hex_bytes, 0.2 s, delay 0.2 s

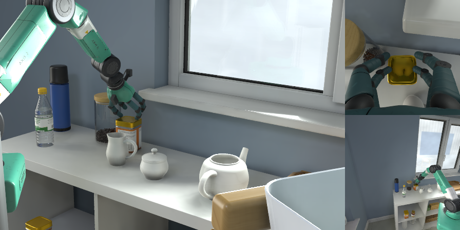R -141 465 1691, 27 79 55, 90 0 -44, 52, tips 19 -34 146, 18 34 147, -18 32 145, -18 -34 145. Camera 607, 0 27 96, 100 -2 0

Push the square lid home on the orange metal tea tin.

7FF7F880280080080095C800800800800800800800814815800800800
